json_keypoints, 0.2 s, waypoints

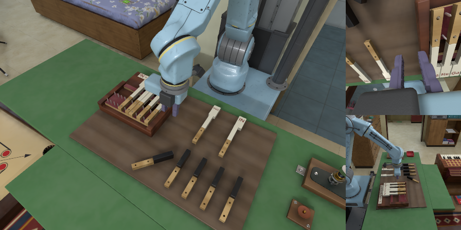R 466 -3 83, 1 0 -100, 5 -100 0, 23. Camera 787 209 520, -54 -36 -76, -57 82 1
{"arm": {"points": [465.6, -2.6, 202.8, 465.1, 19.2, 82.8, 467.4, -24.3, 82.8]}}

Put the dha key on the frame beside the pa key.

{"arm": {"points": [455.2, 44.7, 188.6, 454.6, 66.8, 68.6, 456.9, 23.4, 68.5]}}
